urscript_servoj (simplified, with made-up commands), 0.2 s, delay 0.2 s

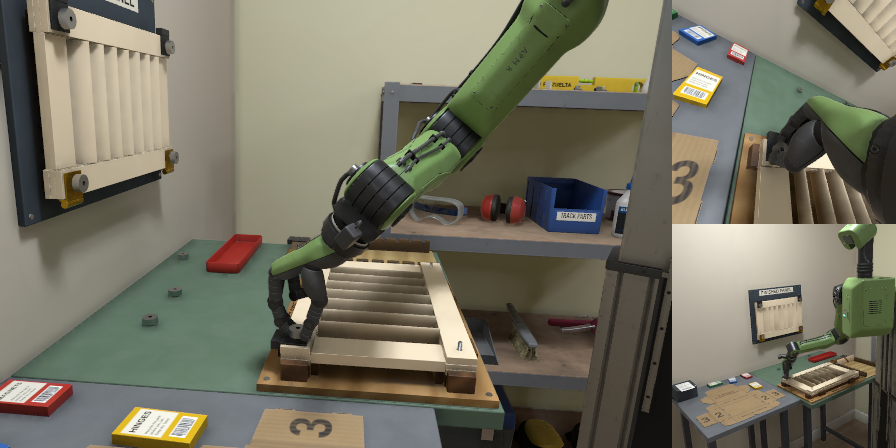R joints -16 39 102 -86 95, 334 -465 62, 1 -1 -100, 12 -99 1, 15, tips 22 28 124, 21 58 126, 6 57 125, -10 43 56. Torso joints 859. Base. Camera 854 -70 364, -82 -53 -23, -55 84 4
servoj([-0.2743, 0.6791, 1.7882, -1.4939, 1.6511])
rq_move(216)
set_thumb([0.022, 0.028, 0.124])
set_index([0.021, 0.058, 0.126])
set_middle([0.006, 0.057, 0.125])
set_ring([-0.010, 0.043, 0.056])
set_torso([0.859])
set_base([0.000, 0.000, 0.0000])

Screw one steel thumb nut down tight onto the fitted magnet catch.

servoj([-0.3037, 0.6913, 1.7894, -1.4093, 1.4988])
rq_move(255)
set_thumb([0.013, 0.063, 0.109])
set_index([0.020, 0.039, 0.118])
set_middle([0.005, 0.042, 0.117])
set_base([0.000, 0.000, 0.0001])
